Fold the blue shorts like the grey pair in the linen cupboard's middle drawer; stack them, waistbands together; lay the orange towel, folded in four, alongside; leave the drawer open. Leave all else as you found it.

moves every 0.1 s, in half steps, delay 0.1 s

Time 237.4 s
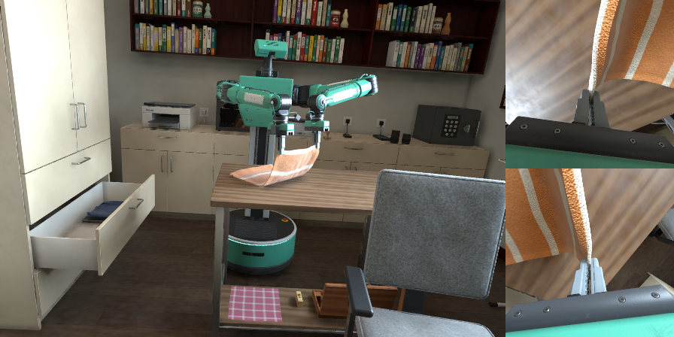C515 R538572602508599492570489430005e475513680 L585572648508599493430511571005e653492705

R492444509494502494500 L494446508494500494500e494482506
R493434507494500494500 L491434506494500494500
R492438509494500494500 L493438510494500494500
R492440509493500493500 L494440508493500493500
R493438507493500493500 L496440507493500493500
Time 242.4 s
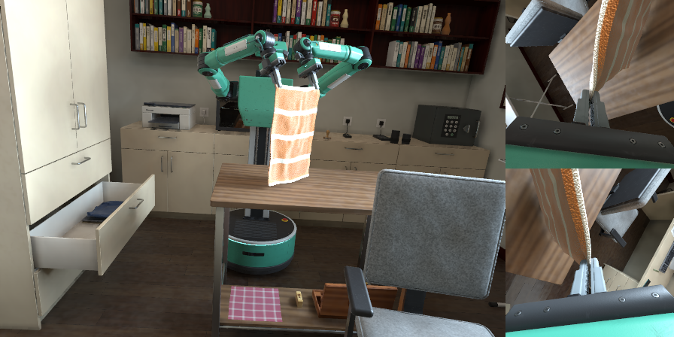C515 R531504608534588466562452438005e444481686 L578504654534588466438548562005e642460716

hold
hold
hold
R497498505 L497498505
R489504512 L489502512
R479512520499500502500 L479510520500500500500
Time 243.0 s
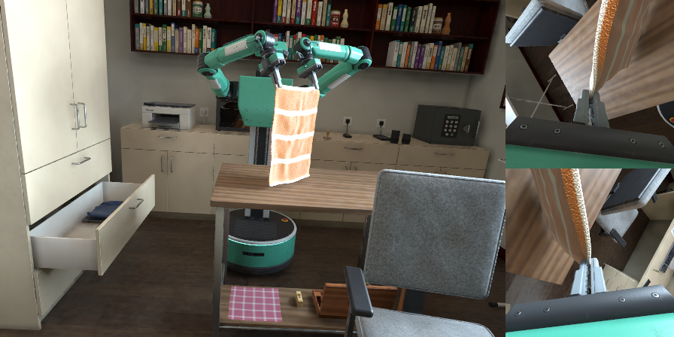C515 R531504609534588466562452438005e444481686 L578504654534588466438548562005e642460716

R468520529501500503500 L470520530502500501500
R461526536503500502500 L463526538503500502500
R459532540505500503500 L462532539505500503500
R462534539505500503500e454510510 L462534539505500503500e483498486
R464536536504500505500 L464536539505500503500e483498486
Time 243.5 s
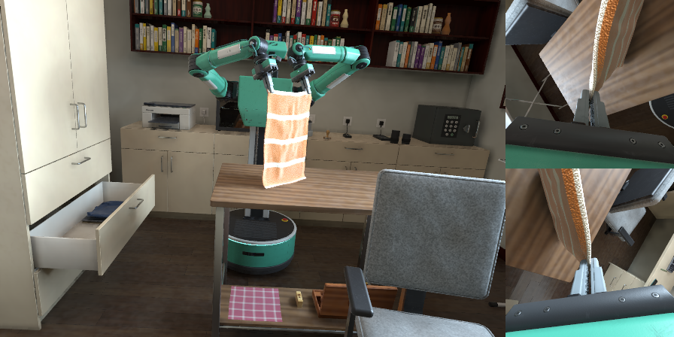C515 R523511617532589468563455437005e433483688 L569511663532589468437545564005e639459713

R464536536504500505500 L464536539504500505500e482502483
R465538537506500506500 L467538535506500506500e486506481
R467540535507500507500 L467538535506500506500
R467538535507500507500 L467540535507500507500
R467540535506500506500 L467542535507500507500
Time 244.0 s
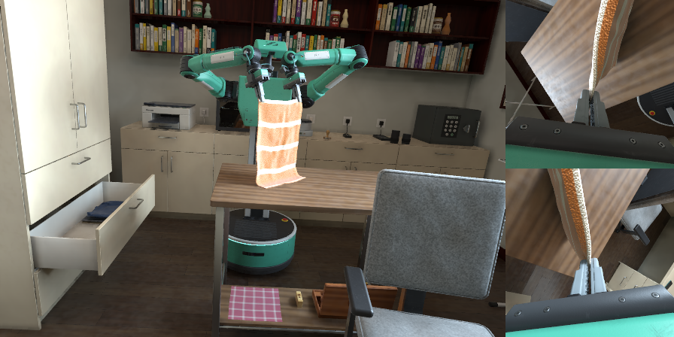C515 R513522626527592473565462434005e422485691 L560522672528592472435539565005e635459709

R468540534507500504500 L468540534507500507500
R468542534508500506500 L468542534507500507500
R468542534507500507500 L469542535508500506500
R468542534507500507500e476510510 L469542535507500507500e478510478
R468542534507500507500 L469542535507500507500e478510478
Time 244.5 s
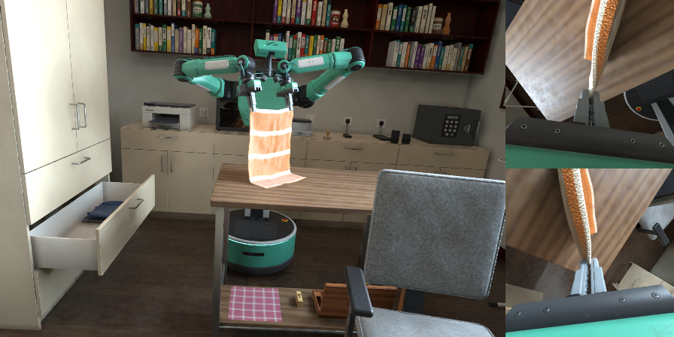C515 R505533635522595478567469432005e413490693 L552534681522595478433531568005e630462703

R469542535507500507500 L469542535506500506500e478514475
R468542534507500507500 L468544534507500507500e476518474
R469542532507500507500 L469542532507500507500
R469542532507500507500 L470542533507500507500
R470542533507500507500 L470542533507500507500
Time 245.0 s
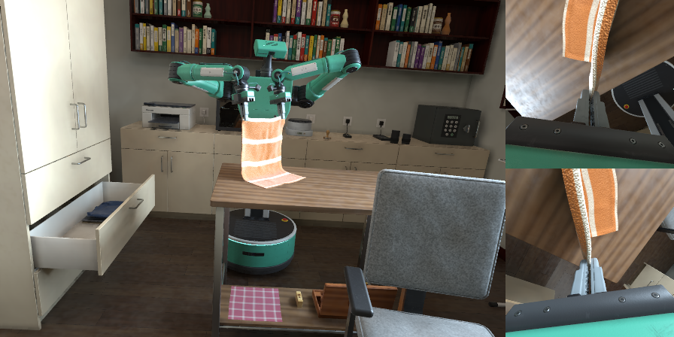C515 R496546643516597484568477431005e406493697 L543545689517597484432523569005e624465697

R469542535507500507500 L469544535507500507500
R470542533506500506500 L469542535506500506500
R469542532506500506500e481512511 L470542533506500506500
R469542532507500507500 L469544532507500507500
R470542533507500507500 L470544533507500507500
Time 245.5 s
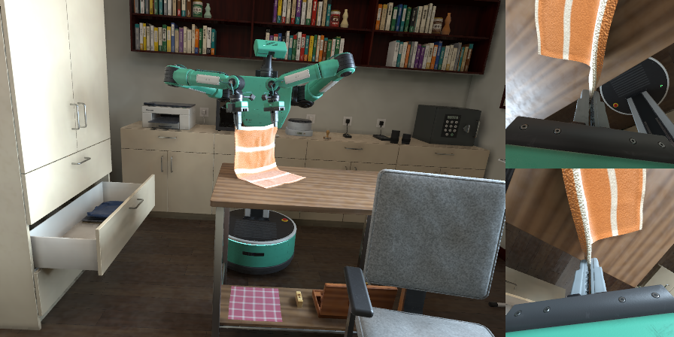C515 R488557652511599490569485430005e399498700 L535558698511599489430515570005e615471690

R472542531507500507500 L472542531507500507500e471526478
R473540530506500506500 L473538530507500507500e475524480
R475534526506500506500 L477534528506500506500
R483526522504500505500 L483526522504500505500
R489518517502500504500 L489520517
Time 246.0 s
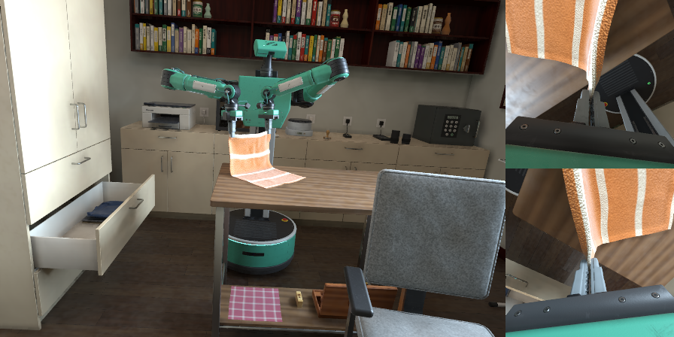C515 R480568659505600495570493429005e394502703 L527568705505600495430507571005e607477684

R494508508 L496510509
R499500504502500501500 L499502504502500501500
hold
R502498501
hold
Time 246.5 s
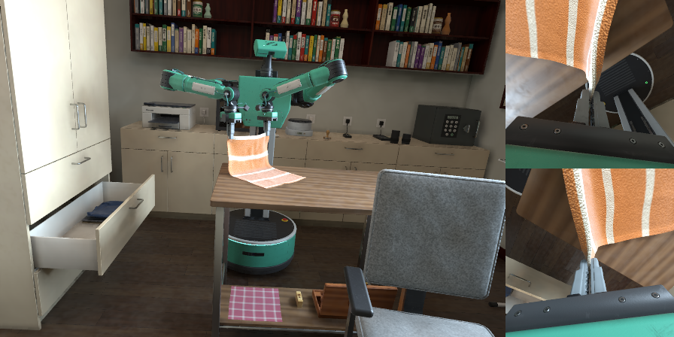C515 R479570661504600496570495429005e393503703 L526571707505600496430506571005e604479683

hold
R503498502 L503498502501500503500
R504498501
L503500502
hold
hold
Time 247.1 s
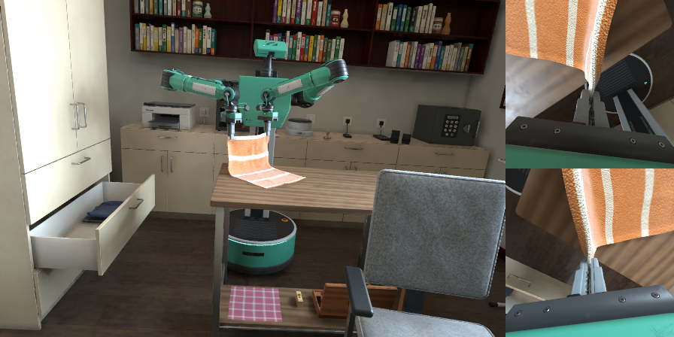C515 R479570661504600496570495429005e394503703 L526571707503600496430505571005e606480683

hold
hold
R502498501
R505496496 L505496496
R511490488 L513490487
R520484477501500503500 L520484477502500501500
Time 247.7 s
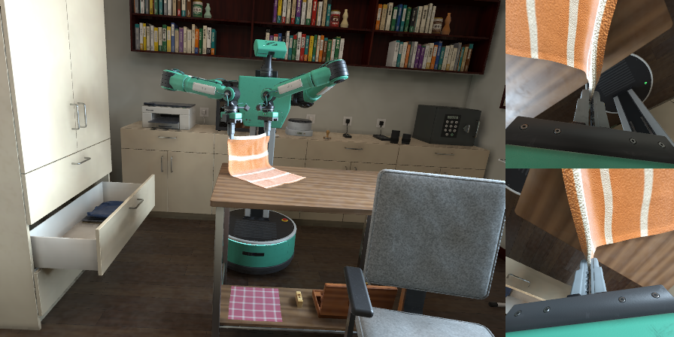C515 R480570660504600497570494429005e394503703 L527570706504600496430505571005e606480683

R531482465 L528482466
R535486459502500504500e547492466 L535488459503500502500
R535494456e552494465 L536496457
R535502456502500504500e551498467 L535502456502500504500
R534506457502500504500 L534506457502500504500
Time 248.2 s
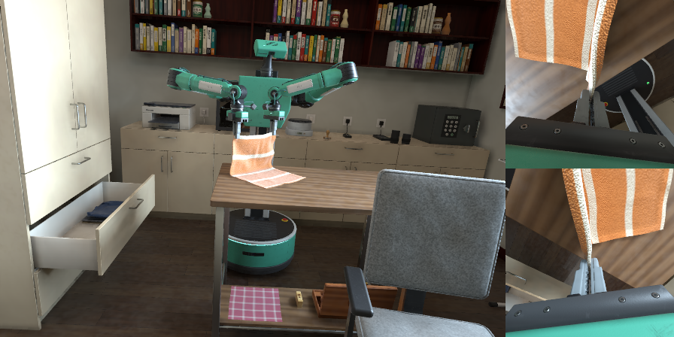C515 R488567649502600498570497429005e404501696 L535568695502600499430502571005e619481687

R531512461502500504500 L532512459502500504500
R530516462 L530516462
R528524466 L528522466e526516508
R528532469500500500500 L528532469
R526538472 L527538470
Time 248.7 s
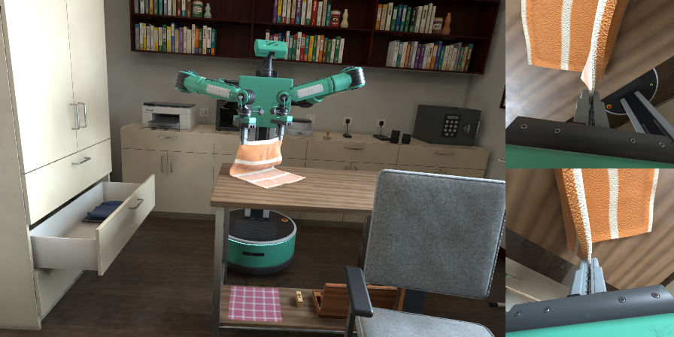C515 R496573638500600500570500429005e417504688 L543573684500600500430500571005e630486690

R526542472 L526542472
R525546474e540524484 L525546474
R525548474 L525546474
R525544474 L525546474
R525542474 L526544472
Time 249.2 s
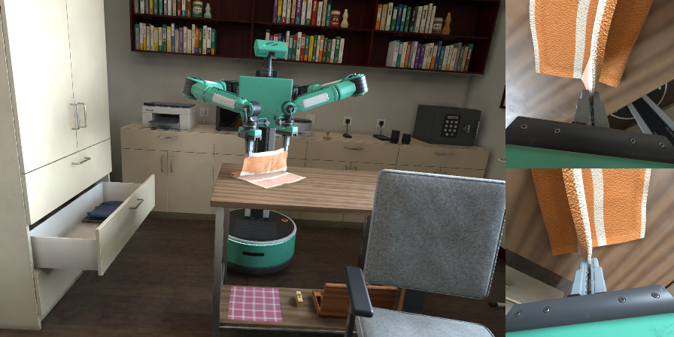C515 R504585630500600500570500429005e427511683 L550585676500600500430500571005e635494691

R528542473 L528542473e509522501
R528540473 L528538473
R528538473 L528538473
R528538473 L529538471
R528538473 L528538473
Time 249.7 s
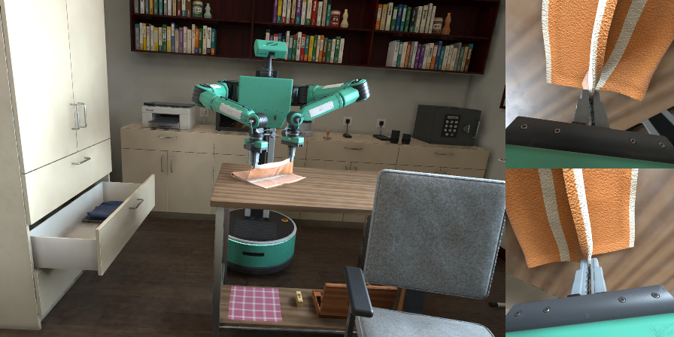C515 R511597622500600500570500429005e439519680 L558597668500600500430500571005e638501691

R527540475 L527540475
R526540476e557532498 L526540476
R521538480500500500500e557528498 L522536478
R517530482 L518530483
R512524489 L513524487
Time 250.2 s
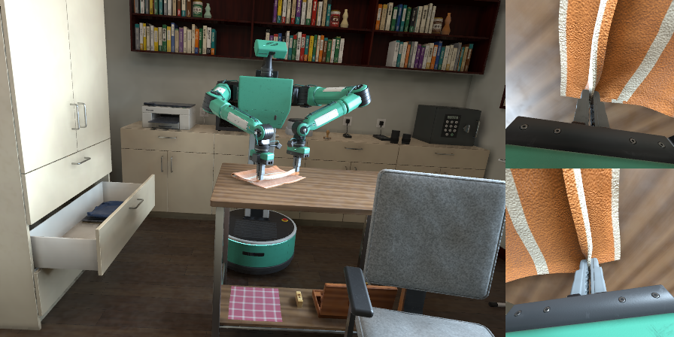C515 R518608615500600500570500429005e453527679 L565608661500600500430500571005e641507692

R506514494 L506516494
L501506498
R499500502
hold
R498498503
hold
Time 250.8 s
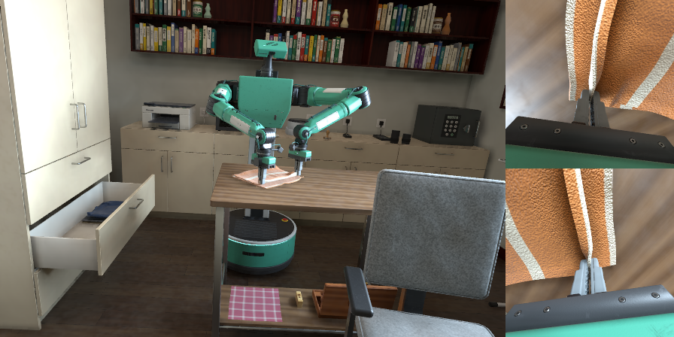C515 R520611613500600500570500429005e458530679 L567611659500600500430500571005e641510692

hold
L496496502
L493496503
hold
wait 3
L504498501e498494499
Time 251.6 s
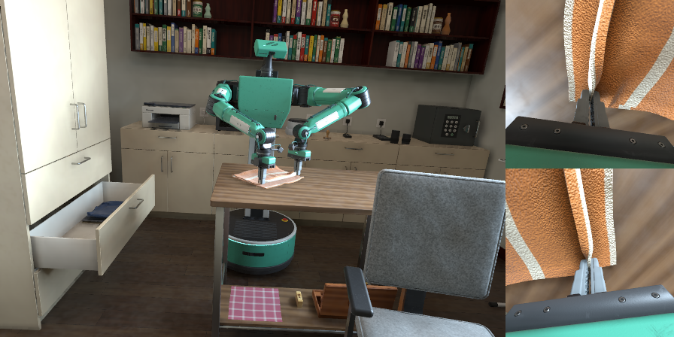C515 R520611613500600500570500429005e458530679 L566611660500600500430500571005e641510692

L507498500e502496501
R499500502 L507498497
R500500500500500500510 L507502497500500500510
R501498498500500500507 L508500496500500500508
R504498498500500500507 L507500497500500500507
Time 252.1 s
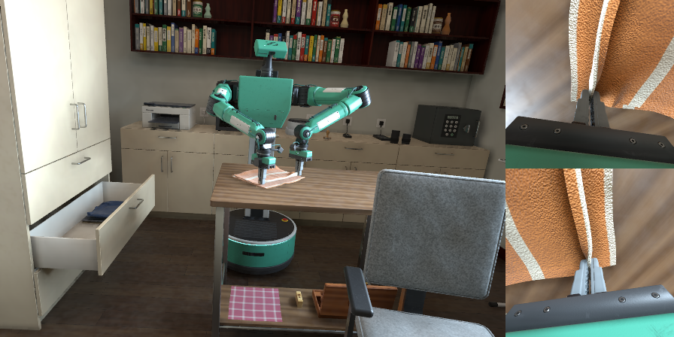C515 R520611613500600500570500429013e458530679 L568611659500600500430500571013e641509692

R505498496498500496500 L505498496
R506498494494500494500 L506498494
R509498490491500492500 L511498488
R514496486490500491500 L516498484
R518496483490500491500 L520498482
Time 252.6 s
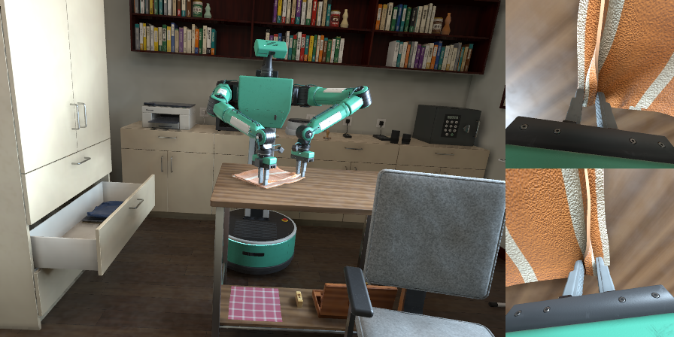C515 R522611611504600497570495429020e459531679 L570611657500600500430500571020e643509693

R520496482490500491500 L520498482
R520496482491500492500 L518498481
R518496481493500493500 L518496481
R520496482493500493500 L518496481
R520494482493500493503 L518494483498500499503
